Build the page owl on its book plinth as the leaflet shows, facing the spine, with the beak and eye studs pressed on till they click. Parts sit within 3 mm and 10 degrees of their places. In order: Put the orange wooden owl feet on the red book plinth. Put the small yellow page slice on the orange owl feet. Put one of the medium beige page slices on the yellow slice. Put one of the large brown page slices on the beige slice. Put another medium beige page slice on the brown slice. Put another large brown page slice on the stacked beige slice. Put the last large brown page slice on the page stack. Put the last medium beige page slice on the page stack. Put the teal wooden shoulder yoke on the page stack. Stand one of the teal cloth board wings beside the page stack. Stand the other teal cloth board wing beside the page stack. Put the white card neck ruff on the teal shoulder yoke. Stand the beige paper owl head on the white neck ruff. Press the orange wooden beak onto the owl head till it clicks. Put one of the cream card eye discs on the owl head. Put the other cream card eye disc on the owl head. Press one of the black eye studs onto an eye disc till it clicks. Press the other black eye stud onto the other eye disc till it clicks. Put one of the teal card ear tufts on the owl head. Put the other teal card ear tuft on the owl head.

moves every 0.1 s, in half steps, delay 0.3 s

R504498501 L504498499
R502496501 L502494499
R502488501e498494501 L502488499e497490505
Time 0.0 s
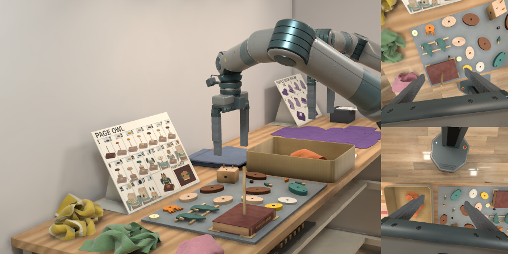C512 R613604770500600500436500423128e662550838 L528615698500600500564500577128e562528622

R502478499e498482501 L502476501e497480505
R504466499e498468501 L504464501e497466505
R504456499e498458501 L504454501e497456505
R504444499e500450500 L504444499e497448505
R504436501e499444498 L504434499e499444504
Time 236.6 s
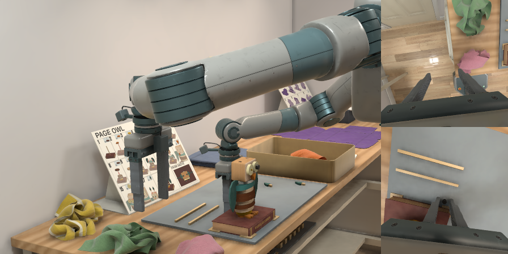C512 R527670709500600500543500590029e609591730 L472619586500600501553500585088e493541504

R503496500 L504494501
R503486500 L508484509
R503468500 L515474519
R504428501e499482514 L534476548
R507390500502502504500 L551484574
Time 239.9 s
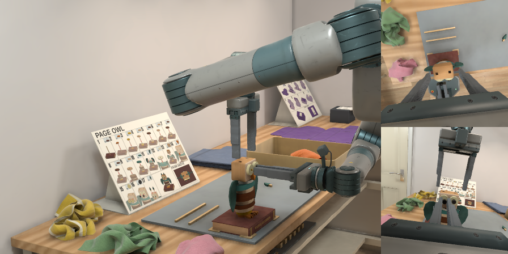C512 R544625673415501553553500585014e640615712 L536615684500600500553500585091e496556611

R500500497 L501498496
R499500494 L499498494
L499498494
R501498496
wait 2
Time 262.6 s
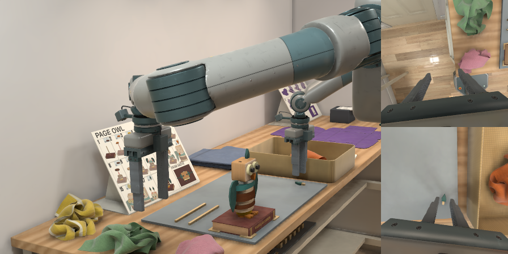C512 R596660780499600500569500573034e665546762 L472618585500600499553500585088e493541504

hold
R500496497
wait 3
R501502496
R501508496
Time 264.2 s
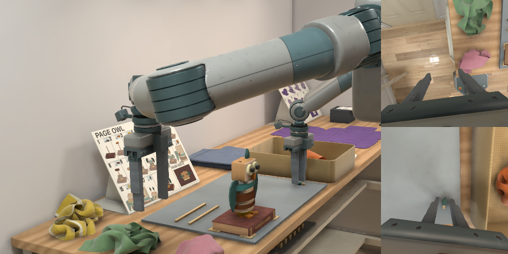C512 R595669780500600500569500572034e662550761 L472618585500600499553500585088e493541504

hold
hold
R501494498
R501482498
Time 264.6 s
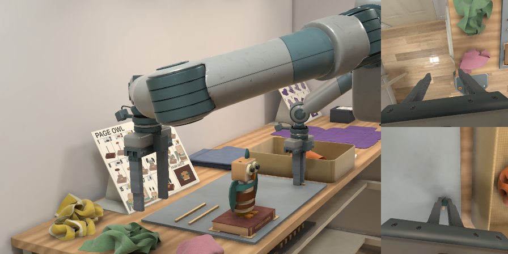C512 R595670780500600500569500572017e661551761 L472618585500600499553500585088e493541504

R501466498
R501462498
R498464496501498498500
R491464486506498499500
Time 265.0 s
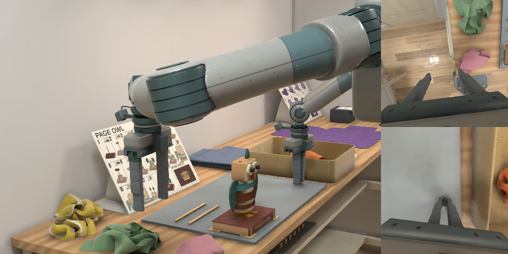C512 R595669780500600500569500572016e662551761 L472618585500600499553500585088e493541504

R479458471512496501500
R464444452521492506500
R450430437528490509500
R440418427533490513500e494480505
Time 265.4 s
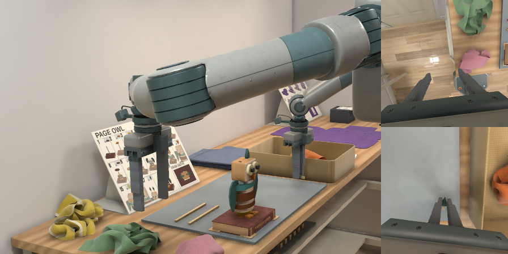C512 R594662778500600502569499573016e664548762 L472618585500600499553500585088e493541504

R437412424536490515500
R435414423539490518500
R434416425541490519500
R432418428541490522500
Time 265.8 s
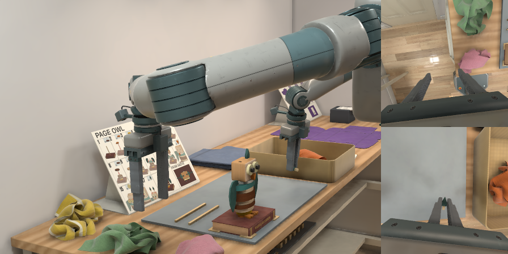C512 R586650768494598518565490575016e665544762 L472618585500600499553500585088e493541504

R428420433540492523500
R425424437540492523500
R421430442537494524500
R417436447536494522500
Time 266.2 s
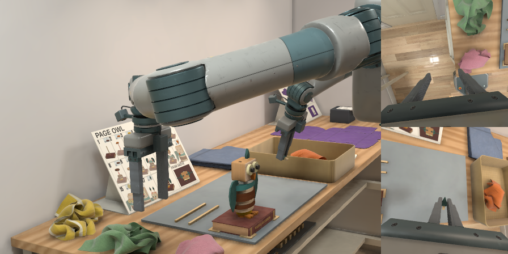C512 R574636755481589541562479575016e659545763 L472618585500600499553500585088e493541504

R415442450533494525500
R414444452529492527500
R414448452527490531500e414530477
R416448448523488535500e424526477
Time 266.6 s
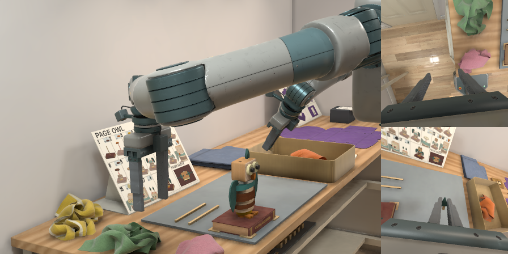C512 R560624745468575558563471572016e645550762 L472618585500600499553500585088e493541504

R420448444524486538500
R427446437521484541500
R436444429522484544500
R448442420520484546500
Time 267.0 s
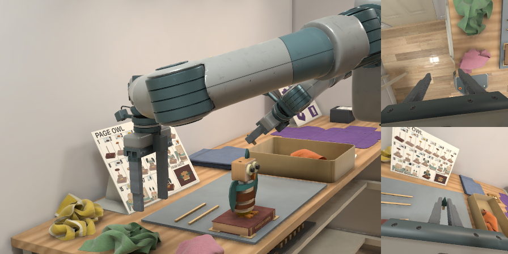C512 R545615737452557566564472571016e629556758 L472618585500600499553500585088e493541504

R457440412519486547500
R468442400518486546500e456572449
R478446390516484545500e477598437
R487454379514484541500e496620426
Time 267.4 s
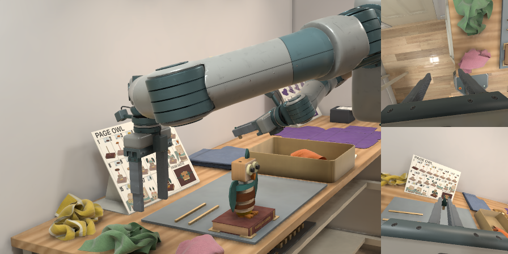C512 R533606724434534567564479574016e619562753 L472618585500600499553500585088e493541504

R494466372510484536500e509628416
R498492368505484529500e523634404
R504520370500484523500e541634398
R514546390495486516500e563622405
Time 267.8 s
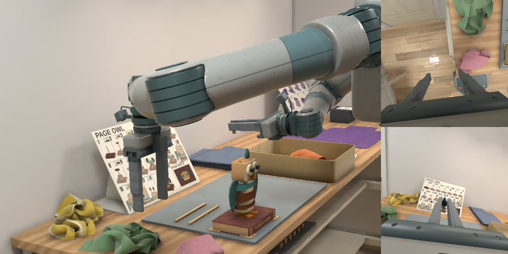C512 R529597705422510562561489578016e613577743 L472619585500600500553500585088e493541504

R524560415493488510500e576600420
R523560450494492505500e575570441
R518554473e555542464
R509540492499498502500
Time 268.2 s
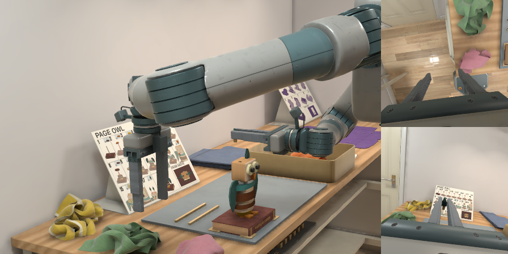C512 R529601684417501555555497583016e618600726 L472619585500600500553500585088e493541504

R504526498
R503512500
R503504500
hold
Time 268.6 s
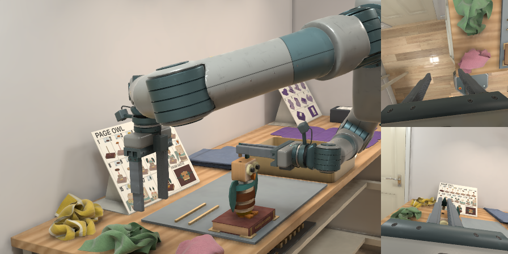C512 R532609679415500553553500585016e629610717 L472618585500600500553500585088e493541504

hold
hold
hold
hold
R503498502
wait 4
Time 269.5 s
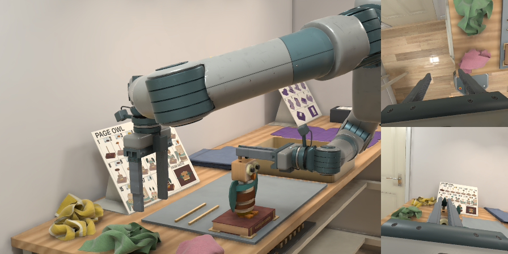C512 R532611679415500553553500585016e630610717 L472619585500600500553500585088e493541504

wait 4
R504502501499500502500
R504506501498500503500
R504508501
R504510501
R503510502
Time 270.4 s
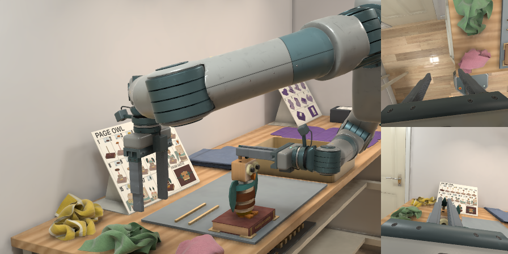C512 R532611679415500553553500585016e630610717 L472619585500600500553500585088e493541504

R502512501
R502512501
R503512500
R503510500
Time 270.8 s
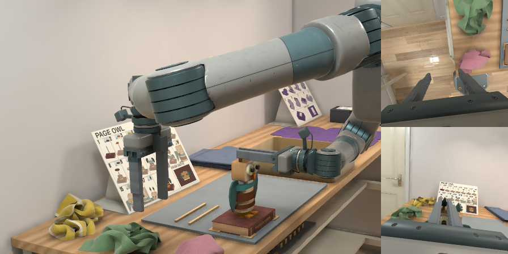C512 R532613679415500553553501585016e631611717 L472619585500600500553500585088e493541504

R503510500
R503508500
hold
hold
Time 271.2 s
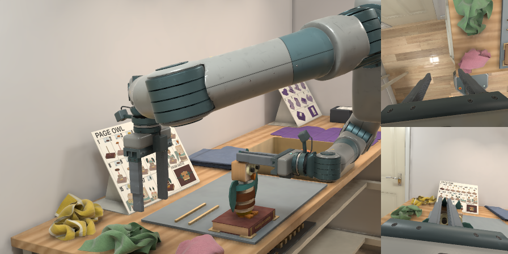C512 R532615679415500553553501585016e631611717 L472619585500600500553500585088e493541504

hold
R504500501500500500510
R504500501500500500509
hold
hold
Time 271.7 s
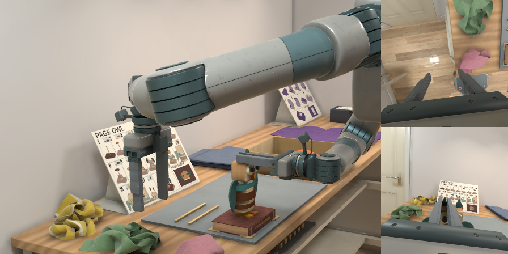C512 R532616679415500553553501585016e632611716 L472618585500600500553500585088e493541504

R506498499
R512498494
R524492491
R538480489e513502500
R562462502499500502530e529496515
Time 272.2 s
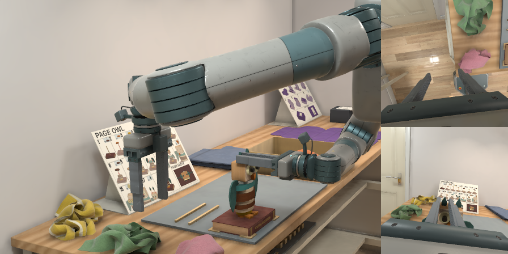C512 R532616679415500553553501585025e632611716 L472619585500600500553500585088e493541504

R586444523e572494525
R607444541e605486537
R617460551e619474545
R604480549502502501500e599466545
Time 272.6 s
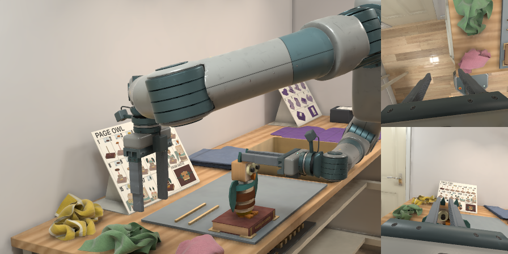C512 R538613677415500553553501585027e634612717 L472619585500600500553500585088e493541504

R573492536
R543498520
hold
hold
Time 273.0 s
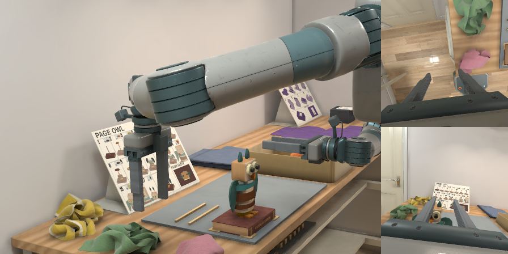C512 R556606685415500553553502585055e653608724 L472618585500600500553500585088e493541504

L503498500
R504498501500500500500
hold
hold
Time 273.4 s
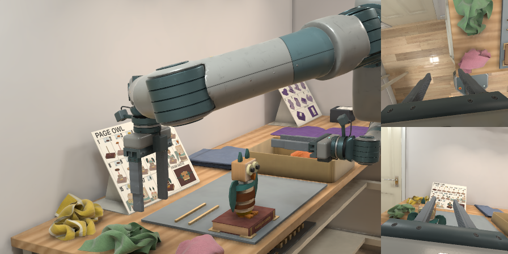C512 R561606687415500553553502585055e658606726 L472619585500600500553500585088e493541504

R502500501
hold
hold
hold
hold
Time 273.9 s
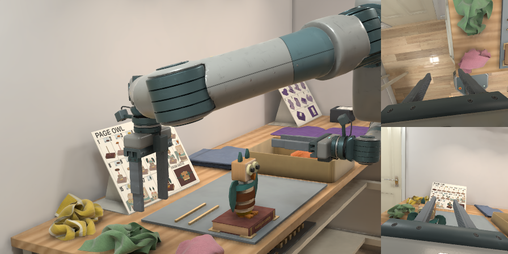C512 R561606687415500553553501585055e658606726 L472619585500600500553500585088e493541504

hold
hold
hold
hold
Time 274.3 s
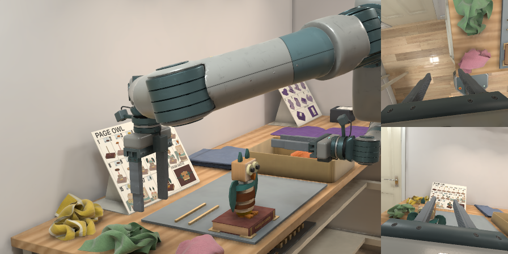C512 R561606688415500553553501585055e658606726 L472619585500600500553500585088e493541504

hold
R503498500
hold
hold
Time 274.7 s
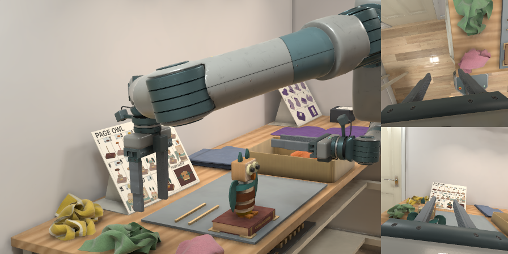C512 R561606688415500553553501585055e658606726 L472619585500600500553500585088e493541504

done
